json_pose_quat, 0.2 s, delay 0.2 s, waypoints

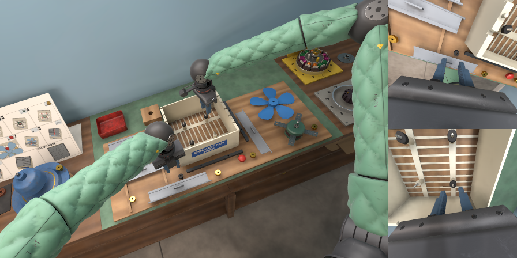R 746 -409 107, 0 0 -100, 95 -30 0, 30. L 666 -115 114, 0 0 -100, -40 -92 0, 29. Base. Camera 289 66 879, 45 -38 -81, -75 -65 -11
{"right": {"position": [0.746, -0.409, 0.107], "rotation": [0.001, 0.807, 0.591, 0.001], "gripper": 0.030}, "left": {"position": [0.666, -0.115, 0.114], "rotation": [0.001, 0.979, -0.203, 0.001], "gripper": 0.029}, "base": [0.000, 0.000, 0.000]}

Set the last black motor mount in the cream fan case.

{"right": {"position": [0.670, -0.447, 0.167], "rotation": [0.002, 0.807, 0.591, 0.000]}, "left": {"position": [0.658, -0.128, 0.080], "rotation": [0.001, 0.979, -0.204, 0.000]}, "base": [-0.001, 0.000, 0.000]}
